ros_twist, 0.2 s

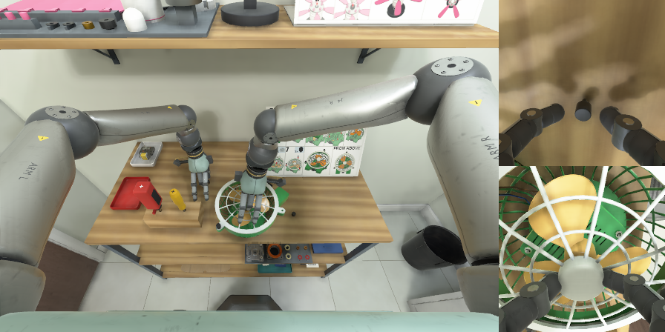R 465 6 121, -4 17 -98, -100 -1 4, 32, tips 0 -26 143, 23 77 145, 0 24 146, -23 78 145. L 606 180 33, -9 -11 -99, 100 -4 -9, 30, tips 0 25 144, 23 -102 129, 0 -23 146, -23 -102 129. Base. Head 0 50. Camera 131 0 696, 64 0 -77, 0 -100 0

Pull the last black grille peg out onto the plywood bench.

right_twist: {linear: {x: 0.000, y: 0.000, z: 0.000}, angular: {x: 0.00, y: 0.00, z: 0.00}}
right_gripper: {position: 0.018}
right_thumb: {thumb_x: 0.000, thumb_y: 0.000, thumb_z: 0.000}
right_index: {index_x: 0.000, index_y: 0.000, index_z: 0.000}
right_middle: {middle_x: 0.000, middle_y: 0.000, middle_z: 0.000}
right_ring: {ring_x: 0.000, ring_y: 0.000, ring_z: 0.000}
left_twist: {linear: {x: -0.049, y: -0.017, z: 0.151}, angular: {x: 0.00, y: 0.01, z: 0.08}}
left_gripper: {position: 0.030}
left_thumb: {thumb_x: 0.000, thumb_y: 0.000, thumb_z: 0.000}
left_index: {index_x: 0.000, index_y: 0.000, index_z: 0.000}
left_middle: {middle_x: 0.000, middle_y: 0.000, middle_z: 0.000}
left_ring: {ring_x: 0.000, ring_y: 0.000, ring_z: 0.000}
cmd_vel: {linear: {x: 0.000, y: 0.000}, angular: {z: 0.00}}
head: {pan: 0.00, tilt: 0.00}
